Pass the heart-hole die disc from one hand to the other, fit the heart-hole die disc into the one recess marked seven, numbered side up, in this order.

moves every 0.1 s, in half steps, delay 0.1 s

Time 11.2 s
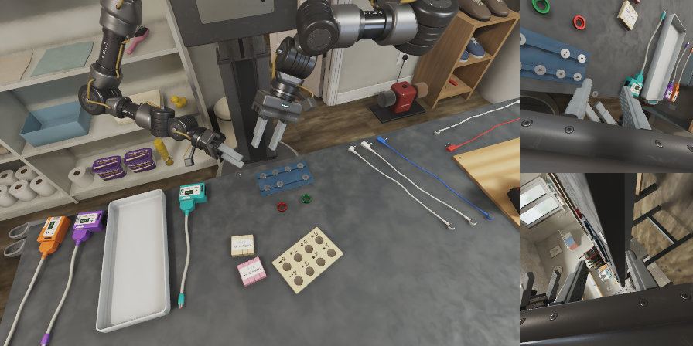C552 R475655379583528451490593536055e358627434 L494625365460580455420445474042e582572398

R498506494
R494516486
R492528480
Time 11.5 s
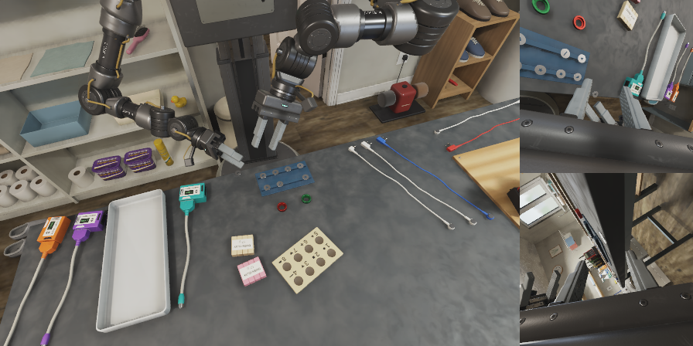C552 R475655378583528451490593536055e358627434 L494625365460580455420445474042e582572398

R493534478
R492534482
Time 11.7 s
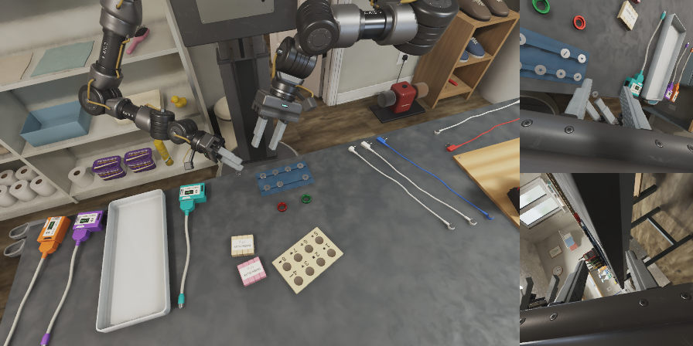C552 R474658376583528451490593536055e359627434 L494625365460580455420445474042e582572398

R494526488
R498518494
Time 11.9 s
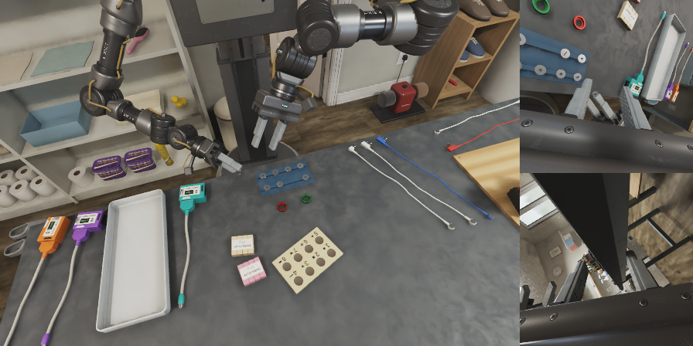C552 R473662374583528451490593536055e360628434 L494625365460580455420445474042e582572398

R500512498
hold
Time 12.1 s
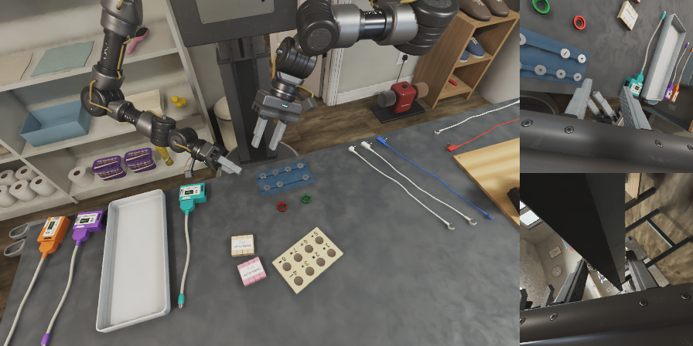C552 R473664374583528451490593536055e360628434 L494625365460580455420445474042e582572398

R498502502
hold
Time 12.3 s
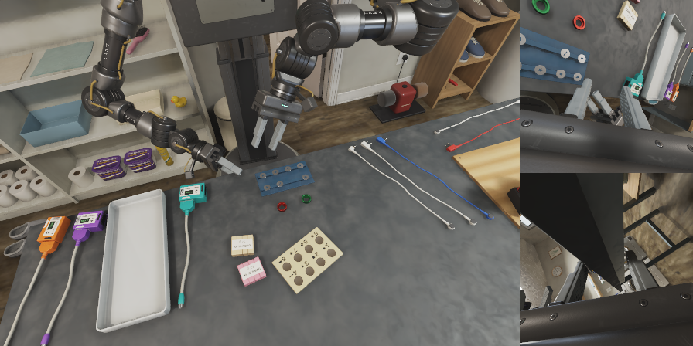C552 R473664373583528451490593536056e361628434 L494625365460580455420445474042e582572398

R498502504
hold
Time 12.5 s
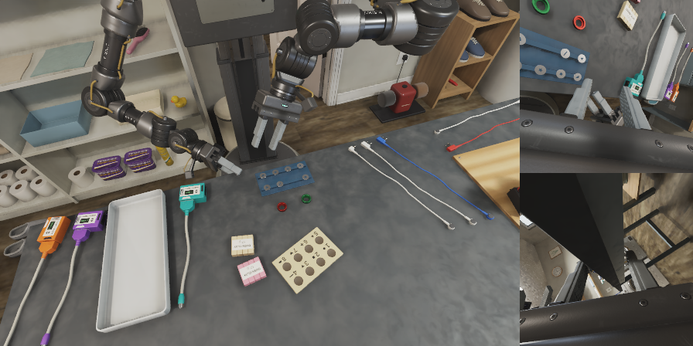C552 R473664374583528451490593536056e360628434 L494625365460580455420445474042e582572398

R500500506
R500498504
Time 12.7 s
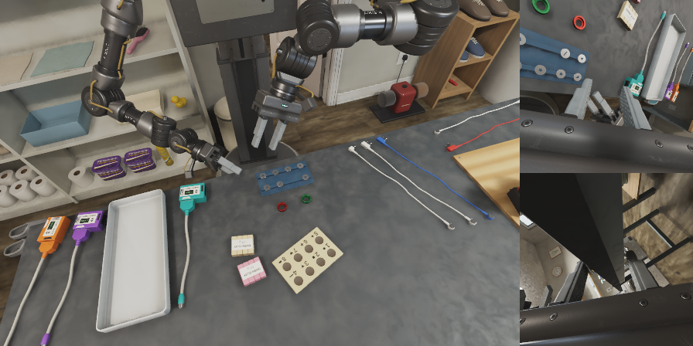C552 R473664374583528451490593536056e360628434 L494625365460580455420445474042e582572398

R500496502
R500484502500500500486
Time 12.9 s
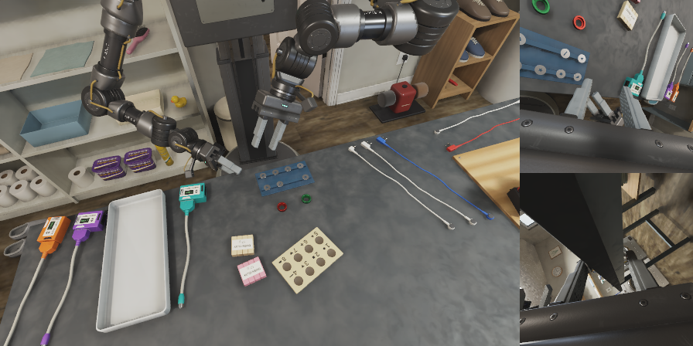C552 R473664374583528451490593536055e360628434 L494625365460580455420445474042e582572398

R498466508e486484492
R498458510500500498469e482482492
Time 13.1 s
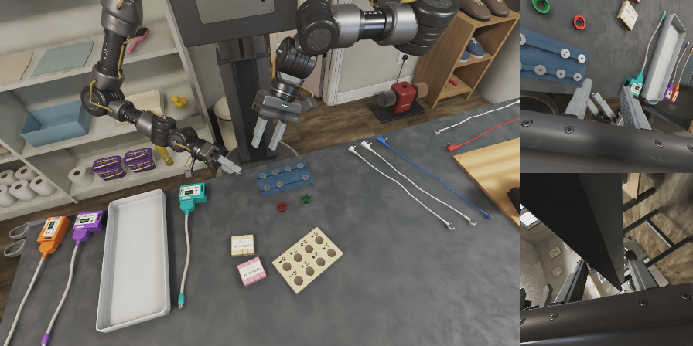C552 R473663375583528451490593536055e360628434 L494625365460580455420445474042e582572398

R498460512e484486496
R498472508500500500500e490492500
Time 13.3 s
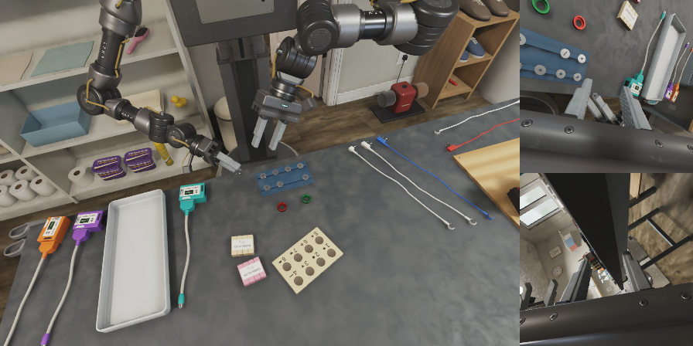C552 R472659376583528451490593536038e358626433 L494625365460580455420445474042e582572398

hold
hold
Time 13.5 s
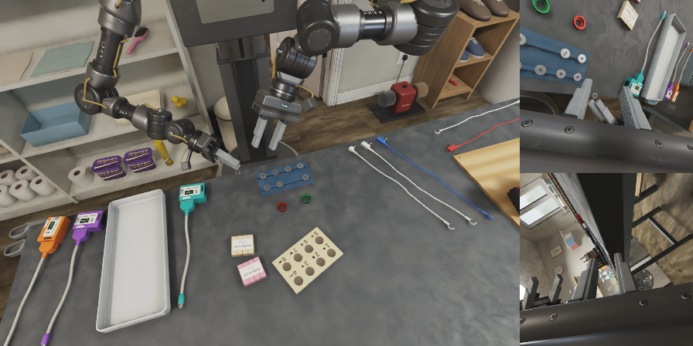C552 R472656377583528451490593536024e357625433 L494625365460580455420445474042e582572398

hold
hold
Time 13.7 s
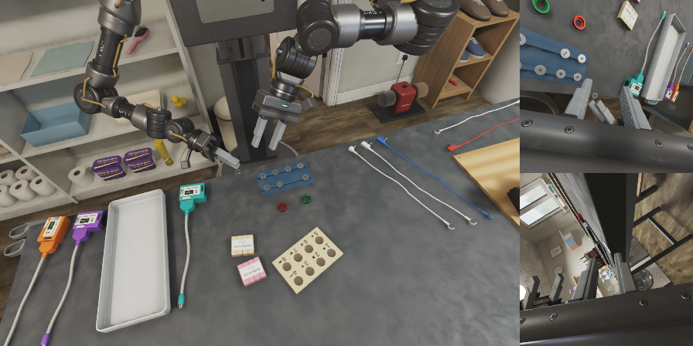C552 R472655377583528451490593536024e357625433 L494625365460580455420445474042e582572398

R502502496
R502504492
R502504490
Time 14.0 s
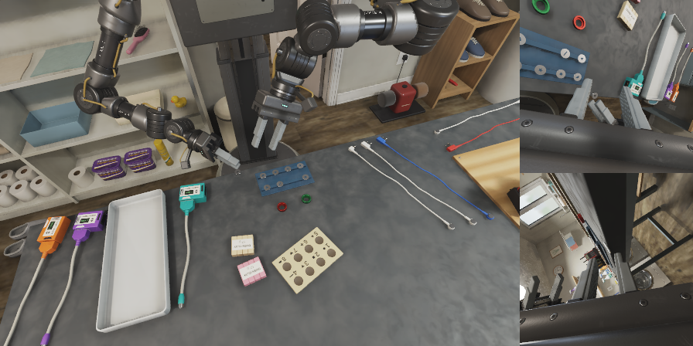C552 R472656376583528451490593536024e357625433 L494625365460580455420445474042e582572398

R502504490
hold
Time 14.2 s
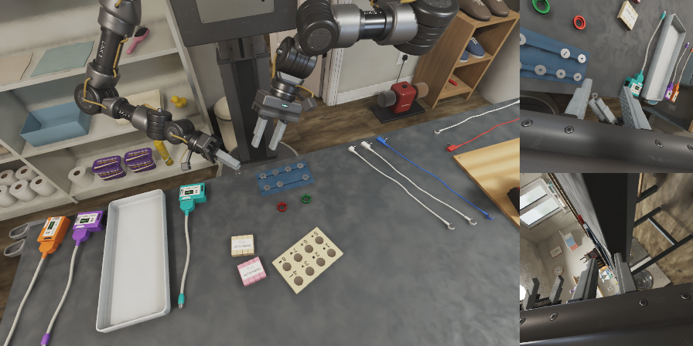C552 R473656375583528451490593536024e357625432 L494625365460580455420445474042e582572398

hold
hold
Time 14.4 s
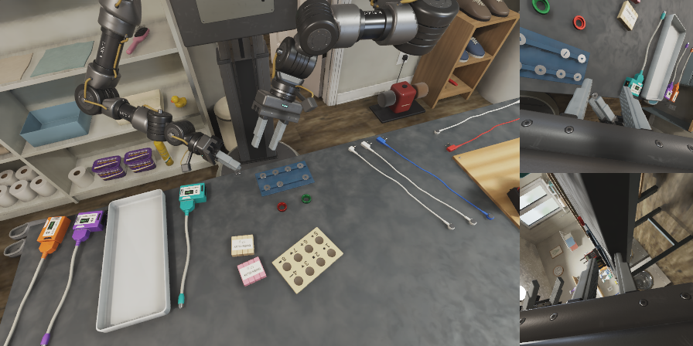C552 R473656375583528451490593536024e358625432 L494625365460580455420445474042e582572398

R500500502500500500475
R500500500
hold
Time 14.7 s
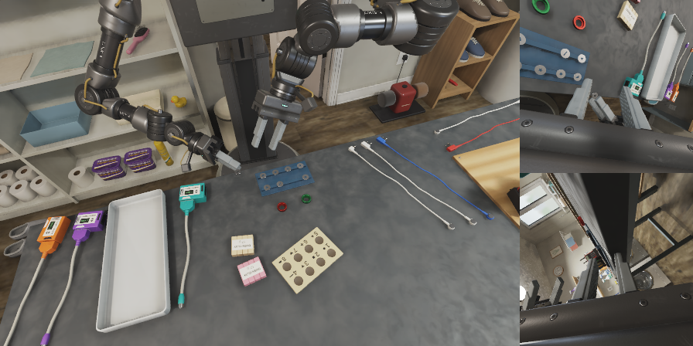C552 R473656375583528451490593536024e358625432 L494625365460580455420445474042e582572398

hold
hold
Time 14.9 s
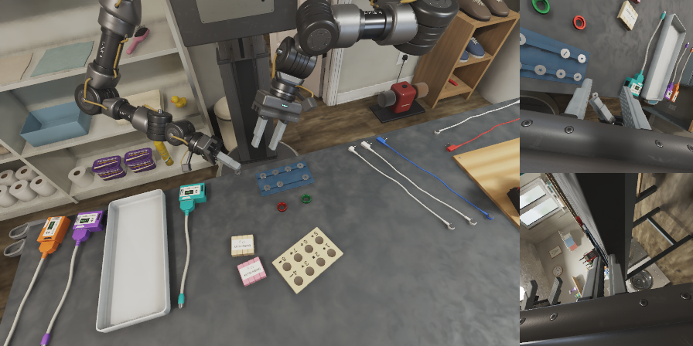C552 R473657375583528451490593536001e358625432 L494625365460580455420445474042e582572398

hold
hold
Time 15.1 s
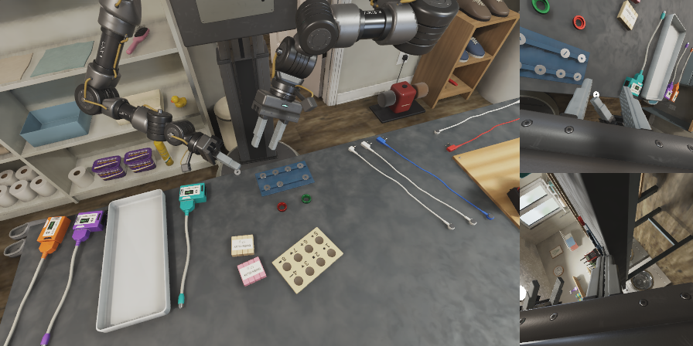C552 R473656375583528451490593536000e358625432 L494625365460580455420445474042e582572398

hold
R500486502 L500502496500500500496
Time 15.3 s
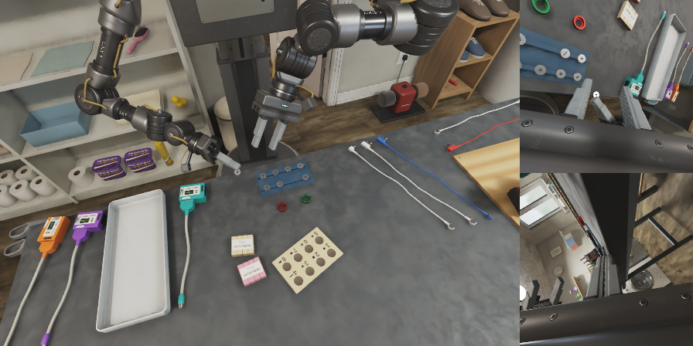C552 R473656375583528451490593536000e358625432 L494625365460580455420445474042e582572398

R502472502498498502500 L500506488500500500487
R510466494492496512500 L498512480
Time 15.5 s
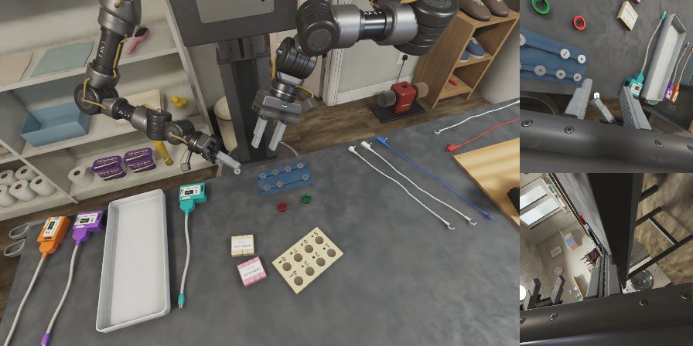C552 R473655375583528451490593536000e357625432 L494625364460580455420445474038e582572398

R520466483485494522500 L497518474500500500495
R529470473481492528500 L493524474
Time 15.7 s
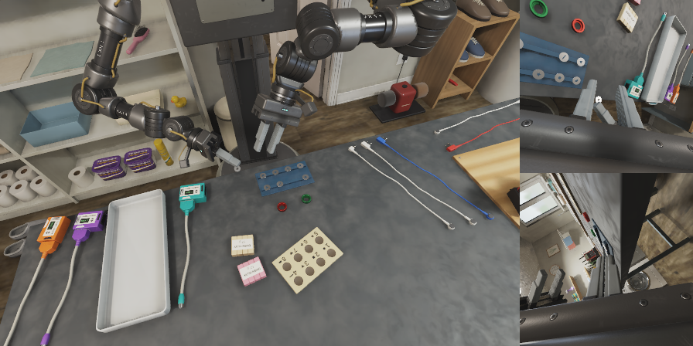C552 R474651374582530451485593533000e357624430 L494626362460580455420445474025e582573399

R531472469479490529500 L489528478
R533472467479490531500 L484530486
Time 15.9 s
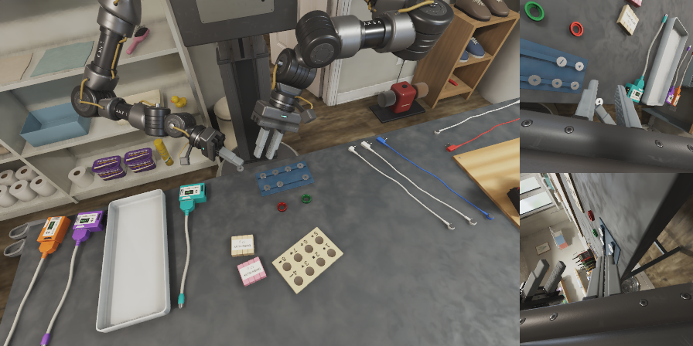C552 R477648371580535452475593526000e359623425 L493629359460580455420445474025e582575399

R533470467479490533500 L482528492
R531472469479490533500 L482526494
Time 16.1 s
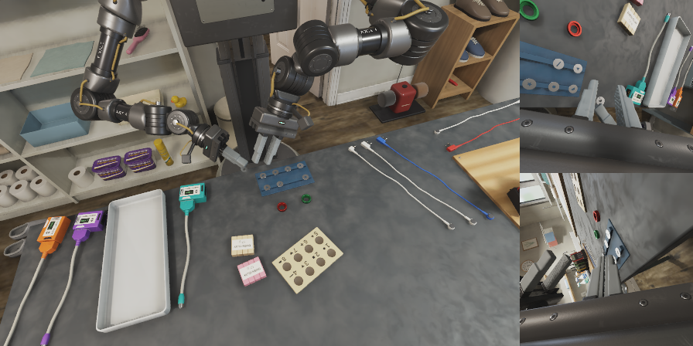C552 R480645368578540452464592517000e362622419 L491632358460580455420446474025e580578399

R529474471479490531500 L486524496
R525480475483492526500 L490518498
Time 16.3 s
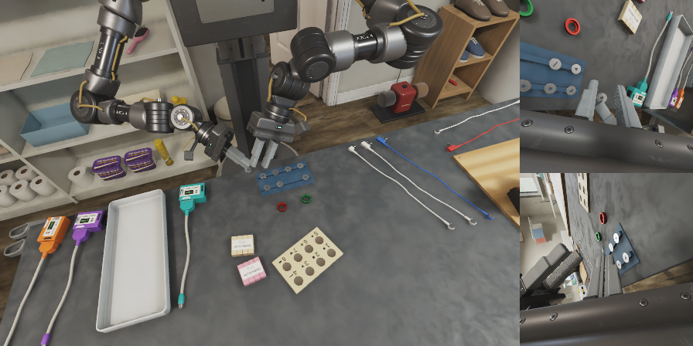C552 R483643365575545451453588509000e366620413 L489635357460580455420446474025e578580398

R518484480488494518500 L492510498
R508492490494496510500
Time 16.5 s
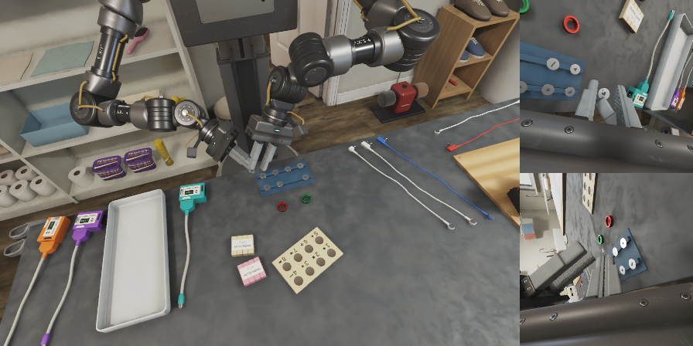C552 R486641362572548450446584503000e370617407 L488636357460580455420445474025e577582399

hold
hold
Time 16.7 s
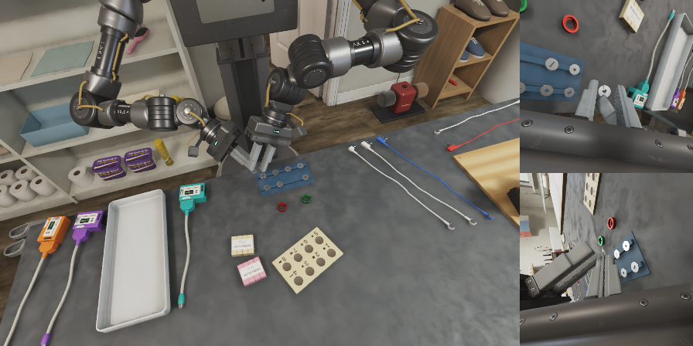C552 R486640361572549450444583500000e372616405 L488637357460580455420445474025e577582398

hold
hold
L498504498
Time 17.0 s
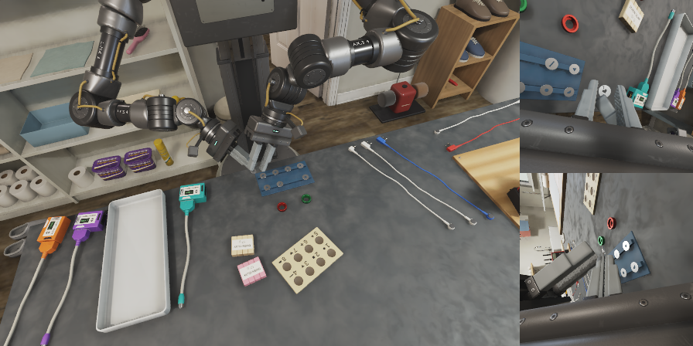C552 R486640361572549450444583500000e372616404 L488637357460580455420445474025e577582398

L494508498
L492510498
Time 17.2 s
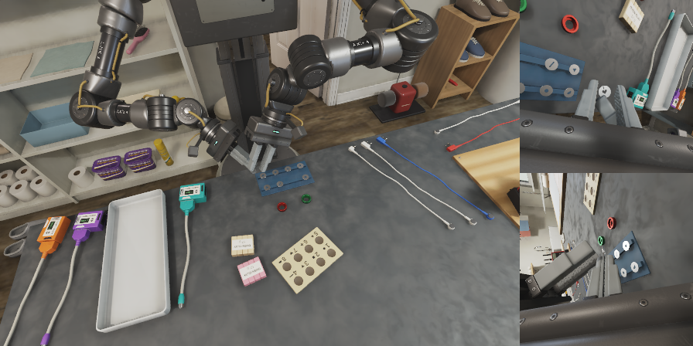C552 R486640361572549450444583500000e372616404 L488637357460580455420445474025e577582399

L492510498
L494510498
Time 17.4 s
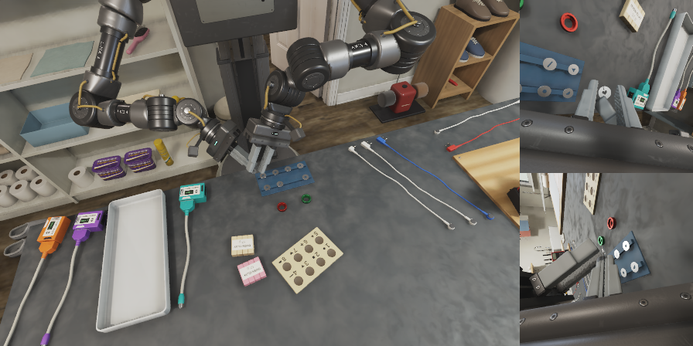C552 R486640361572549450444583500000e372616404 L487638356460580455420445474025e576583398

L496508498
hold
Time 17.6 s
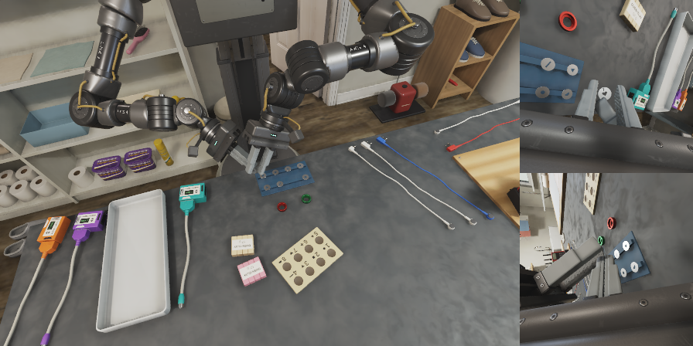C552 R486640361572549450444583500000e372616404 L486639356460580455420445474025e575584398

L498502500
hold
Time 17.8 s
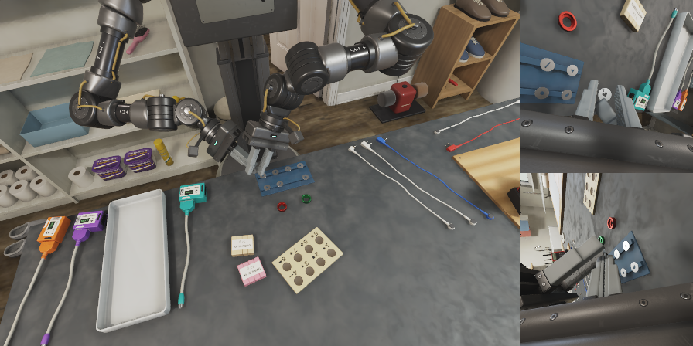C552 R486640361572549450444583500000e372616404 L486640356460580455420445474025e575584399

L500500502500500500497
hold
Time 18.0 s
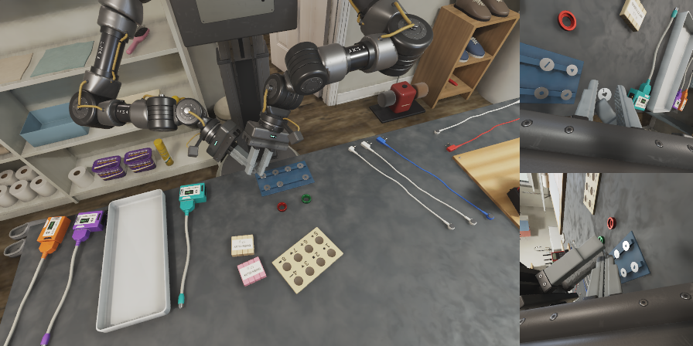C552 R486640361572549450444583500000e372616404 L486640356460580455420445474025e575584399

hold
L500500500500500500497
